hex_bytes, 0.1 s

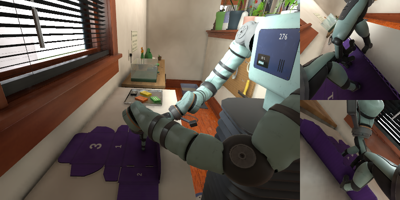R 24 390 531, -31 95 -7, -93 -32 -19, 14, tips 15 18 91, 15 53 89, 5 37 57. L -15 409 521, 8 100 1, 9 0 -100, 51, tips 9 -6 104, 18 -71 105, 4 -70 104. Base. Camera 424, 1 40 92, 100 -2 0

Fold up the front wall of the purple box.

8187717B98568017FCD9C8057F680F7FC82A81580080081E800800800800800800606800800800800800800800800800800800800
